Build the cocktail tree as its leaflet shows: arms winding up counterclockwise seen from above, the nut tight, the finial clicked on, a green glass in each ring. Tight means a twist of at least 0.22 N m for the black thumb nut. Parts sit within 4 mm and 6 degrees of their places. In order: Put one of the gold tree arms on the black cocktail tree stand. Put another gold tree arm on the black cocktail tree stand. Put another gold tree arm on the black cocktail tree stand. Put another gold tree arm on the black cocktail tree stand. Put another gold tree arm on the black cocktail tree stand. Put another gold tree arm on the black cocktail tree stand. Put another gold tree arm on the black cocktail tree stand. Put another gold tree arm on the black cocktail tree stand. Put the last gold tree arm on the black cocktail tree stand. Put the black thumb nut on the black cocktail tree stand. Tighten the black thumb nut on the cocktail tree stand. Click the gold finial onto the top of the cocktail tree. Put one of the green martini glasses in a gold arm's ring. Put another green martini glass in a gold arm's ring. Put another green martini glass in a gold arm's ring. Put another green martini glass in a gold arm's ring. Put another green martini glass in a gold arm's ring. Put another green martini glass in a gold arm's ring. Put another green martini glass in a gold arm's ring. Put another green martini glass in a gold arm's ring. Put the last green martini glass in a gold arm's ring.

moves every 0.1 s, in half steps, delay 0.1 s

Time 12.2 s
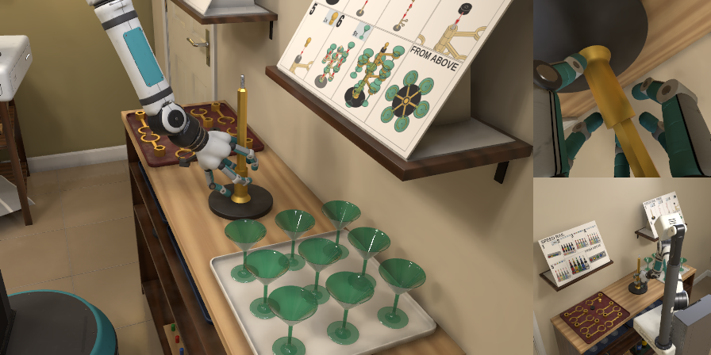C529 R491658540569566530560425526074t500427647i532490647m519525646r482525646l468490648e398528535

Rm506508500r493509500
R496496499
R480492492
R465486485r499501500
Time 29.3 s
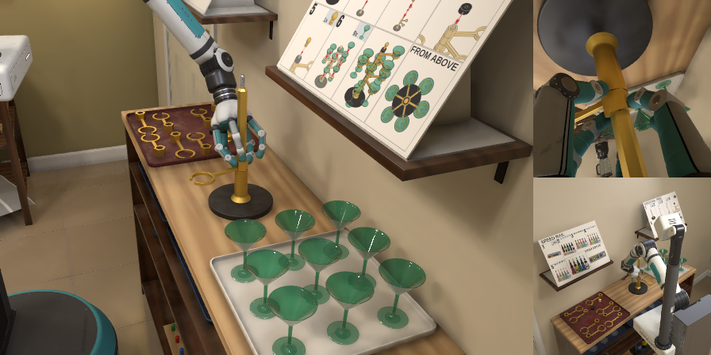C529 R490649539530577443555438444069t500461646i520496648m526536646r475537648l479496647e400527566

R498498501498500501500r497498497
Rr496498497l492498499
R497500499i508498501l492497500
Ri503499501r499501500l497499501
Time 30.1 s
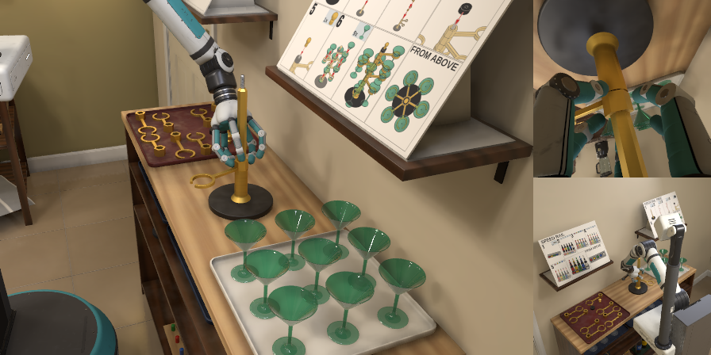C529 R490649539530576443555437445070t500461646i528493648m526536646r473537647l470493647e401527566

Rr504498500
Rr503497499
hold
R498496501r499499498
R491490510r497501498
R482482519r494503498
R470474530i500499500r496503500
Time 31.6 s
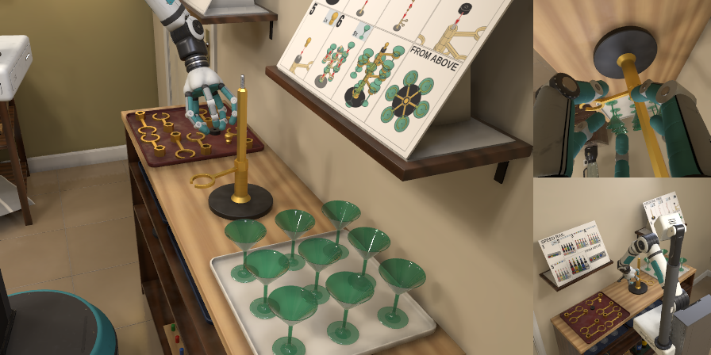C529 R469634560533582452567444451069t500461646i529491647m526536646r474536647l471491647e383506573

R446462573501480515500
R453466568501482515500
R459472562500484513500
R470478545502488510500
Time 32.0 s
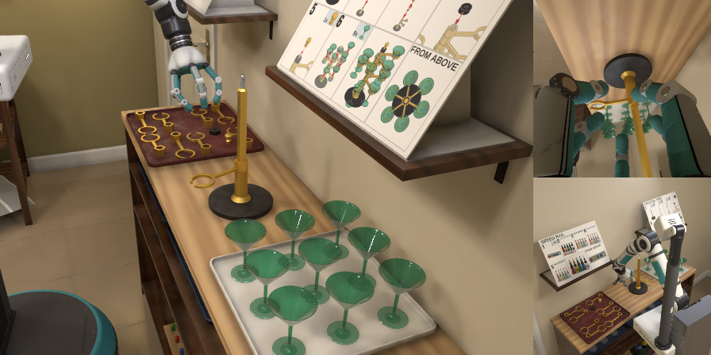C529 R458626576532585458579452462069t500461646i529491647m526536646r474536647l471491646e373498576

R482486528502494506500
R491494512501498504500
R497496503
hold
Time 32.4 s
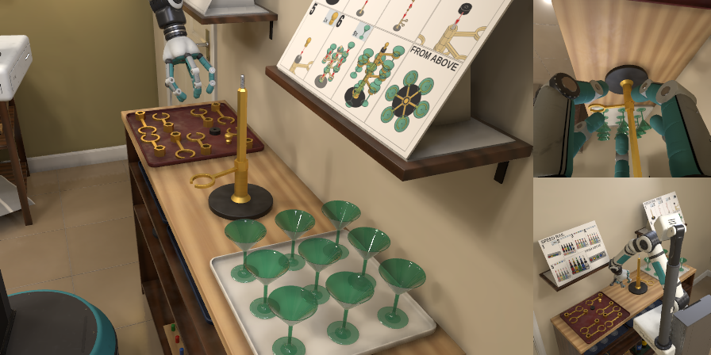C529 R454623584530587460584456467069t500461646i529491647m526536646r474536647l471490646e369496578

hold
R499498496
hold
R498498494
R500498494
hold
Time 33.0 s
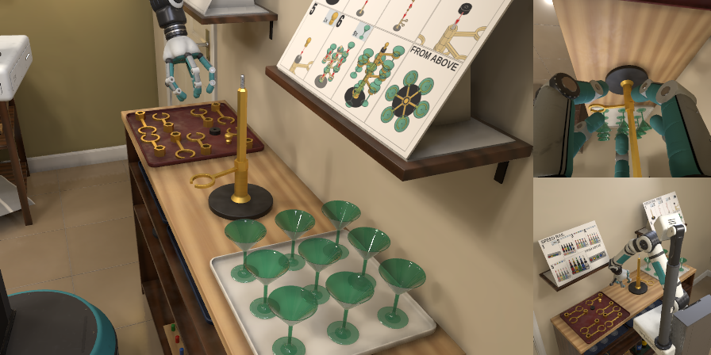C529 R454623584529587460584457467069t500461646i529491647m526536646r474536647l471490646e369496578

hold
hold
R497500497
R497510497e500512500
R499522498e500526500
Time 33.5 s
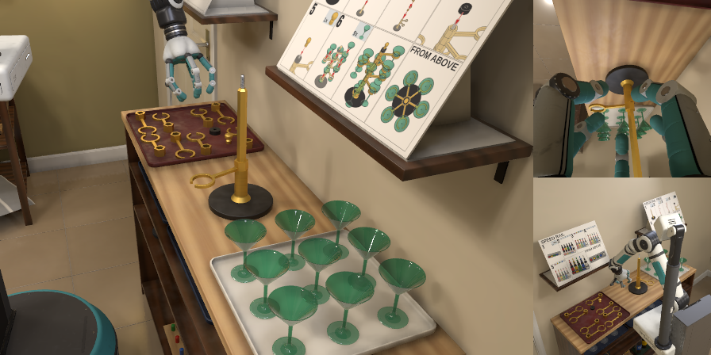C529 R454623584530587460584456467069t500461646i529491647m526536646r474536647l471490646e369496578

R499534498e500538500
R499544498e503544501
R499552496e506548504
R499546496e503544503
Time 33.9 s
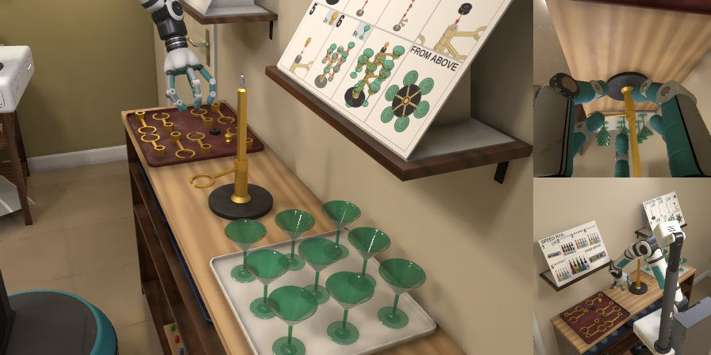C529 R454632584529587460584457467069t500461646i529491647m526536646r474536647l471490646e370504578

R499540496e500540500
R497538499e500540500
R497538499e501542502
R499540498e500542500
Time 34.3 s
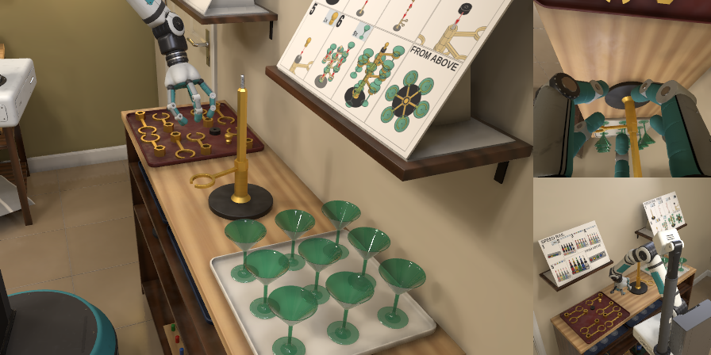C529 R454642584529587460584457467069t500461646i529491647m526536646r474536647l471490646e370513578

R499540496e500542500
R499538496e500540500
R499538498e501540502
R499538498e500540500
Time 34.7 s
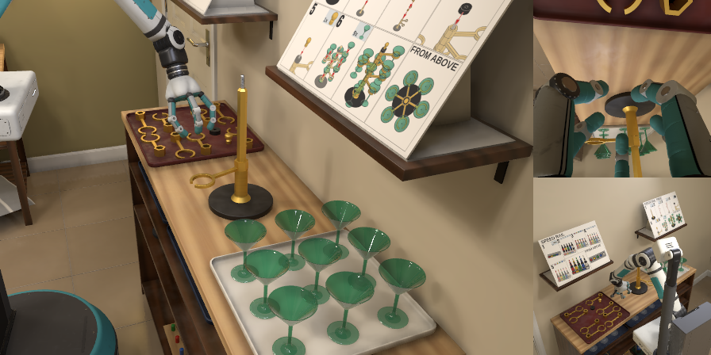C529 R454650584529587460584457467069t500461646i529491647m526536646r474536647l471490646e370522578

R499538498e500540500
R497536497e500540500
R497536497e498538501
R499530498e496536499
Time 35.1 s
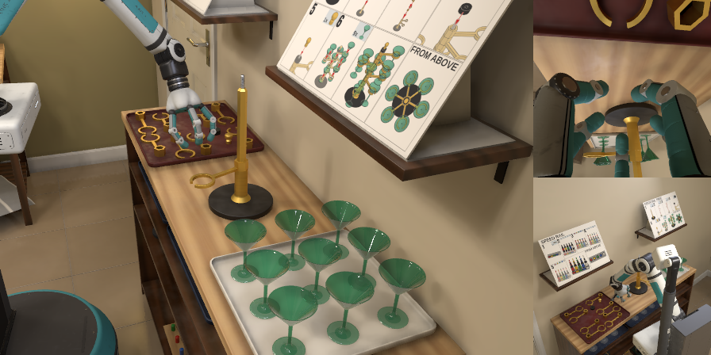C529 R454660584529587460584457467069t500461646i529491647m526536646r474536647l471490646e370531578

R499518498e495528498
hold
hold
hold
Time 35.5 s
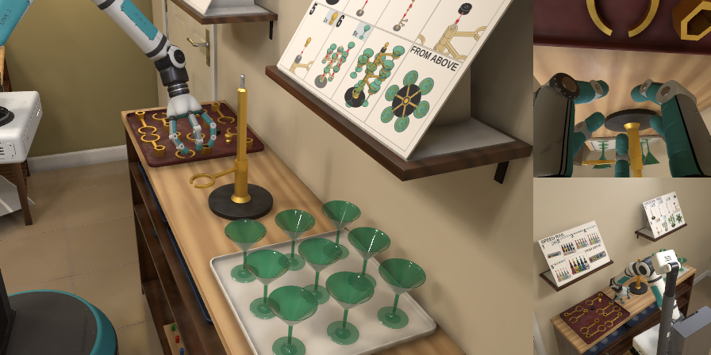C529 R454663584530587460584456467069t500461646i529491647m526536646r474536647l471490646e369537578

hold
hold
R497498514500496500500
R495498534500492500500
R491498558500486500500
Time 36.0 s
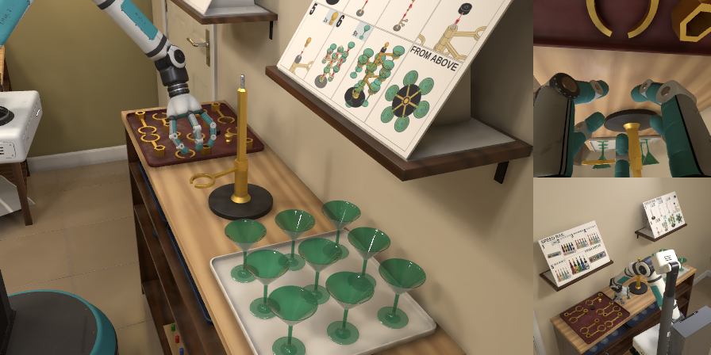C529 R454663585530587461584457468069t500461646i529491647m526536646r474536647l471490646e369537578

R490496578501482502500
R487496592501480502500
R487498598499478503500
R486498601499476503500
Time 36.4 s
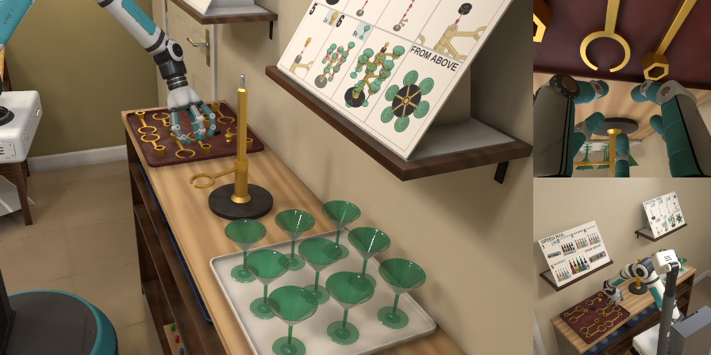C529 R452663602534587465588457479069t500461646i529491647m526536646r474536647l471490646e368538584

R486498601501476504500
R486502601501478504500
R486504601501478502500
R486508601501476502500
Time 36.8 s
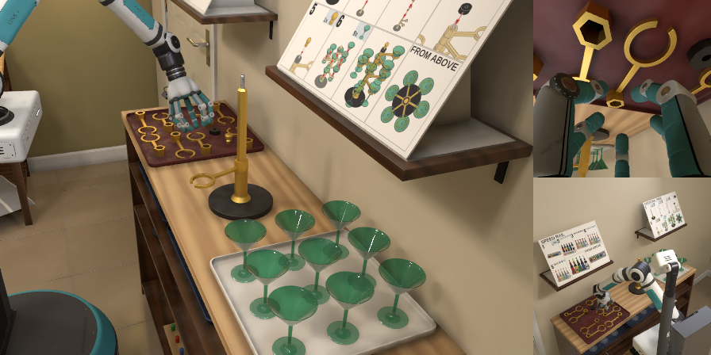C529 R449663625537588470591459495069t500461646i529491647m526536646r474536647l471490646e367542593

R488512602503476503500
R492514601503478503500
R494514600503478503500
R496510601504478505500
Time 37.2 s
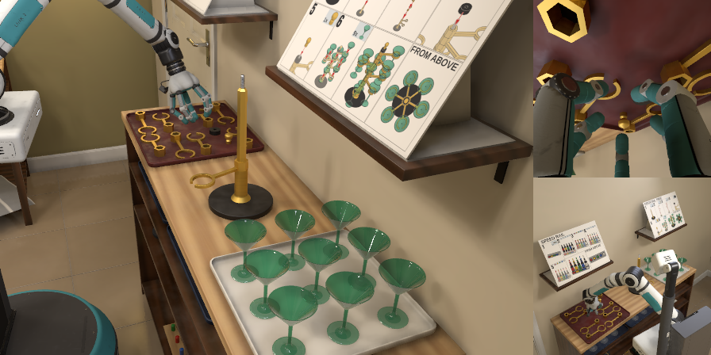C529 R447666648540589477592461510069t500461646i529491647m526536646r474536647l471490646e367548603

R501502602505478507500
R507496600506476511500
R510490598509476512500
R511486596509476514500
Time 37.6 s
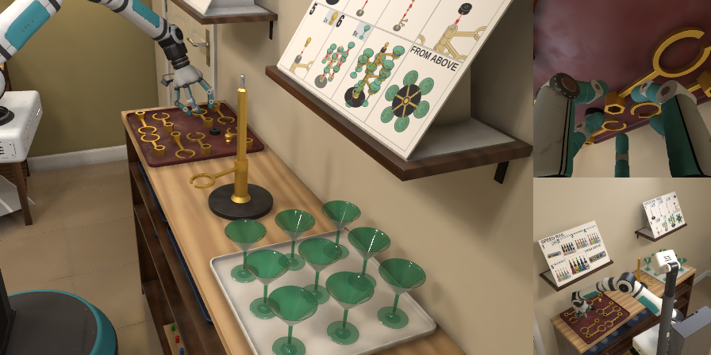C529 R448667672538592486591466525069t500461646i529491647m526536646r474536647l471490646e368557612

R514486591509478514500
R521490582508480510500
R525494568507484508500
R526502544
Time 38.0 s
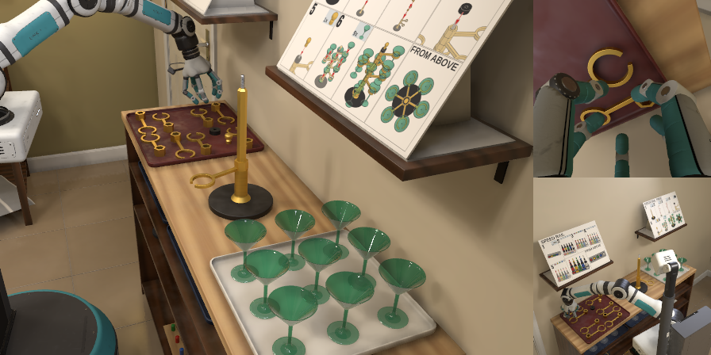C529 R452665692530595497588473538069t500461646i529491647m526536646r474536647l471490646e373571619

R526504518503498501500
R515502505
R504498499
hold
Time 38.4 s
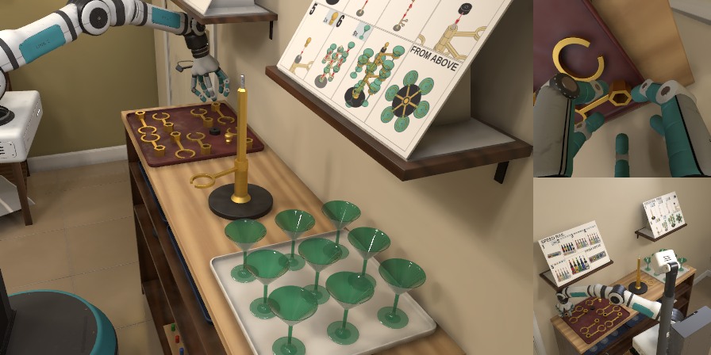C529 R457666699528596500588475541069t500461646i529491647m526536646r474536647l471490646e376582622

hold
hold
hold
R505508496
R509518495
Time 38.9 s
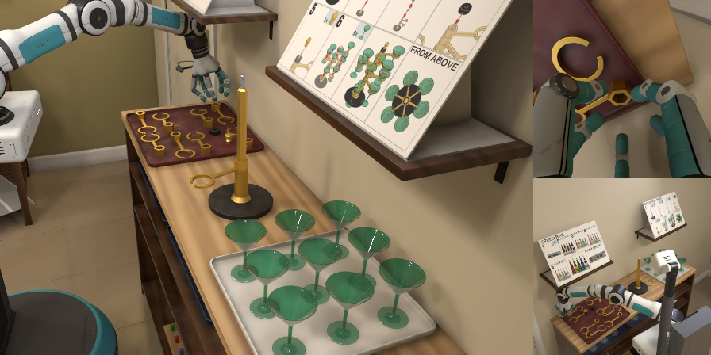C529 R457666699528596500588474541069t500461646i529491647m526536646r474536647l471490646e376582622

R511522494502500499500
R507522495
R505522496
R504516499
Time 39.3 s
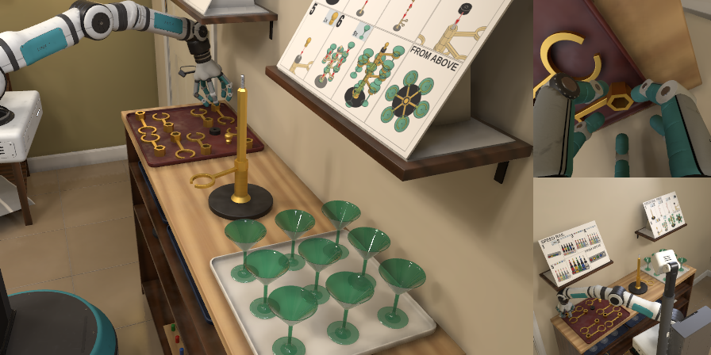C529 R459671698528596500588474541069t500461646i529491647m526536646r474536647l471490646e378586622

R502508499
hold
hold
hold
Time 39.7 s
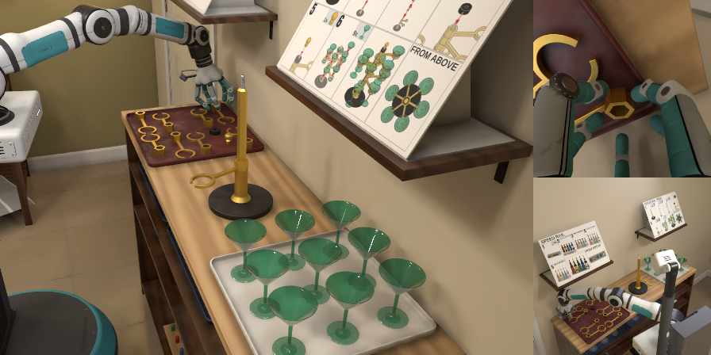C529 R460674699528596500588474541069t500461646i529491647m526536646r474536647l471490646e378589622

hold
hold
R497496499
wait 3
Ri492502501l508503501
hold
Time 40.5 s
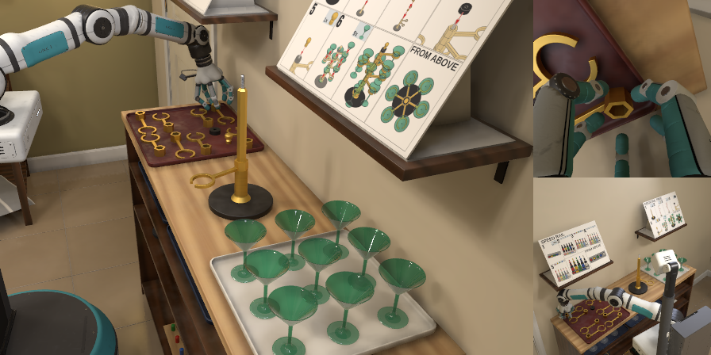C529 R460674699528596501588474541069t500461646i529491647m526536646r474536647l471490646e378589622

Ri492503500l508503501
Ri493502499l507502499
Ri493502498l506502499
Ri490503497l510503497
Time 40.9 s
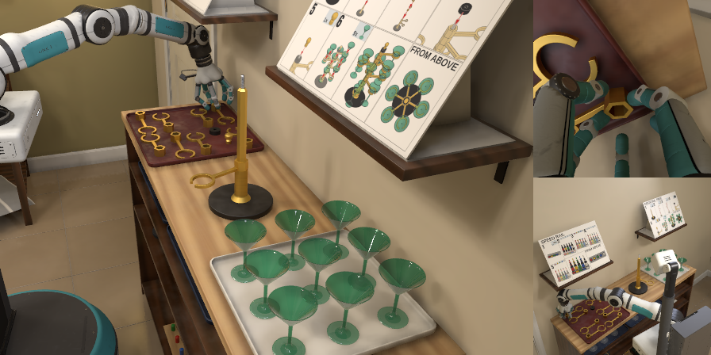C529 R460674699528596501588474541069t500461646i522493648m526536646r474536647l478493648e378589622

Ri487503495l513503496
Ri486503494l515502494
Ri484502492l517502492
Ri482500491l518501491
Ri482499491l518499491
hold
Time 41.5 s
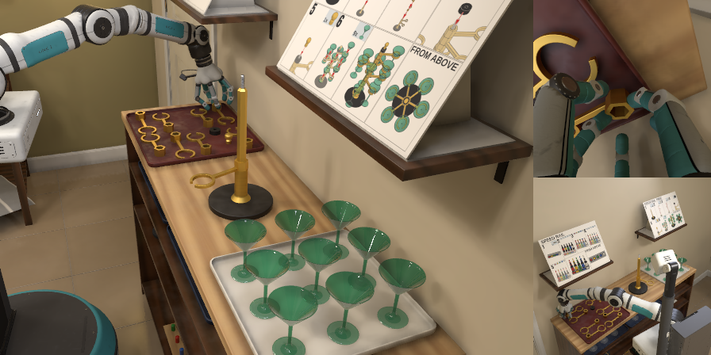C529 R460674699528596501588474541069t500461646i520495648m526536646r474536647l479495649e378589622

R497494497
R496484495
R494472494
R491466493
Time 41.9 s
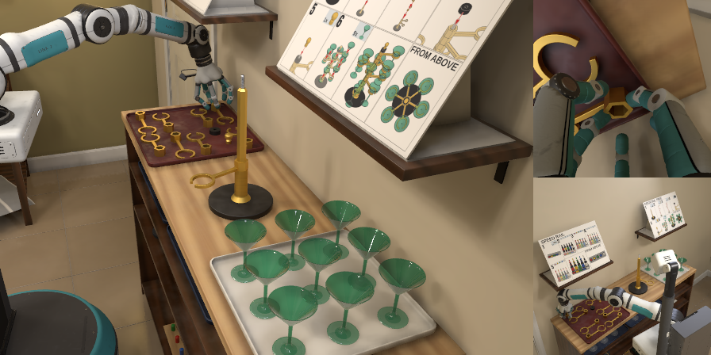C529 R460673699528596501588474541069t500461646i520493648m526536646r474536647l479492649e378587622

R489464493
R489466493
R492470495
R494484496
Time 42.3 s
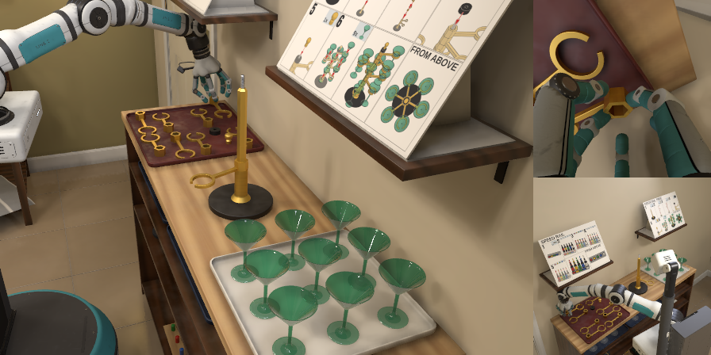C529 R458666698528596501587474541069t500461646i520493648m526536646r474536647l479492649e376581621

R497492497
hold
hold
R480492492495498493500
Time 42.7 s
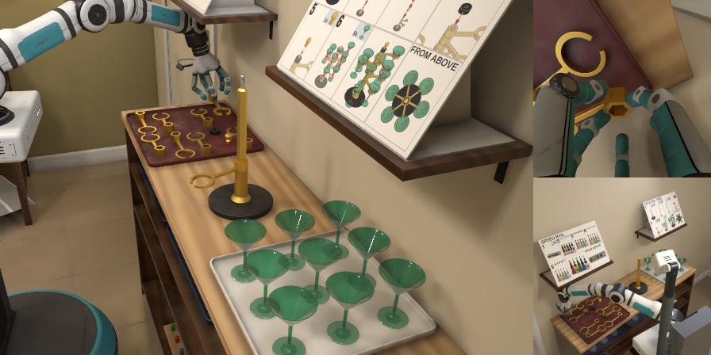C529 R457664698528596501588474541069t500461646i520493648m526536646r474536647l479492649e376580621

R459484487491494486500
R435472479488492483500
R420466467488492483500
R417458458492496490500
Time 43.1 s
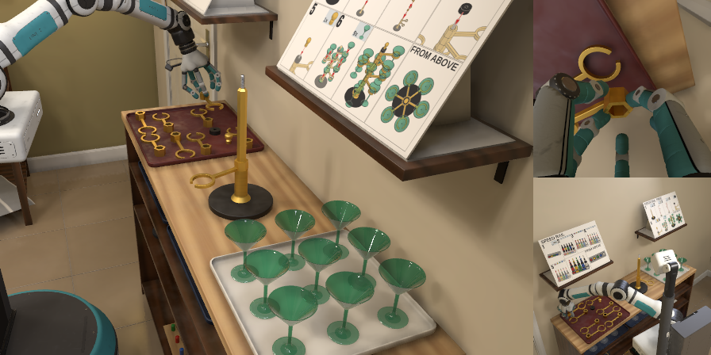C529 R447660695538593496583469547069t500461646i520493648m526536646r474536647l479492649e370569620

R420452450497502499500
R428450443503508509500
R433448437506510517500
R439446431505510515500
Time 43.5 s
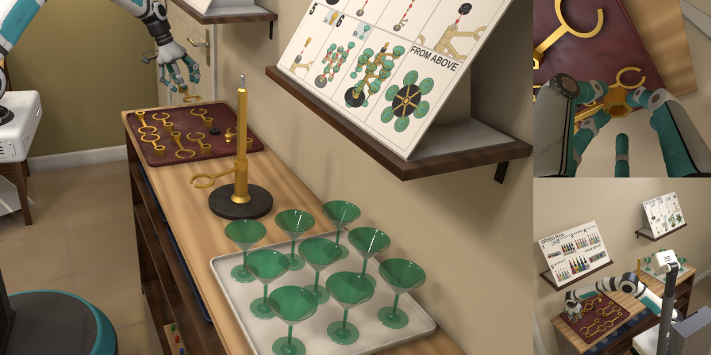C529 R431650684537593495584469545069t500461646i520493648m526536646r474536647l479492649e358549611

R442446428504510511500
R447446424502508510500
R455442423500508506500
R464440426503510503500
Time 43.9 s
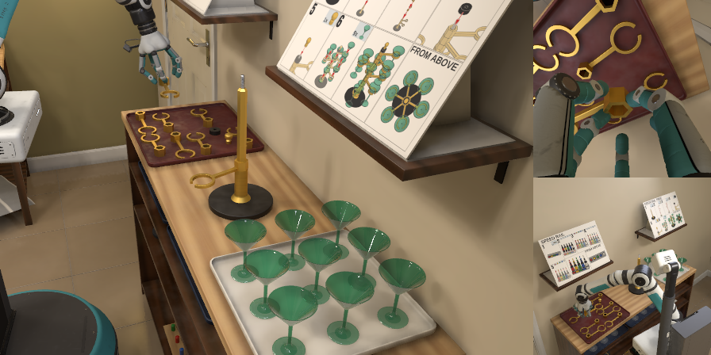C529 R418639668530595496588474539069t500461646i520493648m526536646r474536647l479492649e350535596

R471440432505510502500
R479452448503508503500
R488466466
R494482483501502502500
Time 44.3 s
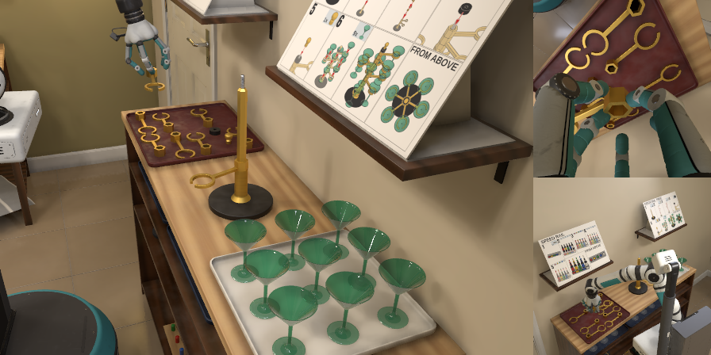C529 R412628655528596497591474532069t500461646i520493648m526536646r474536647l479492649e341526582

hold
hold
hold
hold
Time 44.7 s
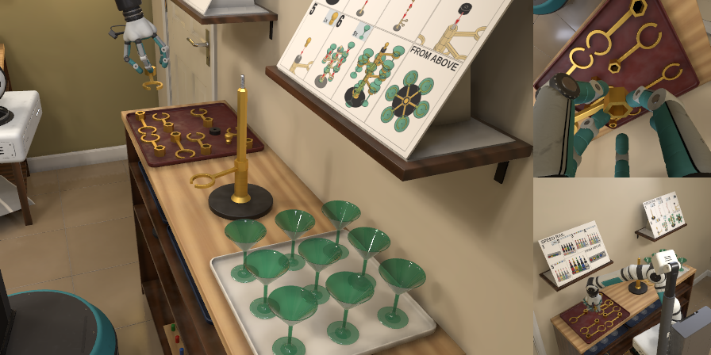C529 R412627655528596498591474532069t500461646i520493648m526536646r474536647l479492649e340525580

hold
B502495500
B505486500
B508476500
B511467500
